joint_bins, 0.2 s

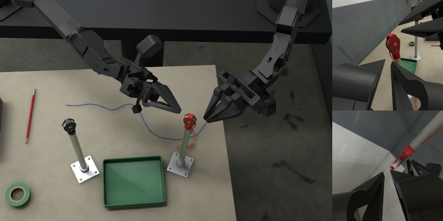R joints 44 50 45 -39 -14 -15, 591 83 312, 60 79 12, -41 43 -80, 12. L joints 21 19 85 75 29 64, 597 162 276, 59 -73 -35, -77 -39 -50, 12. Camera 1031 22 1178, -45 4 -89, 1 100 4

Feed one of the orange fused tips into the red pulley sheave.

128 128 128 128 128 128 46 127 130 136 174 130 102 45
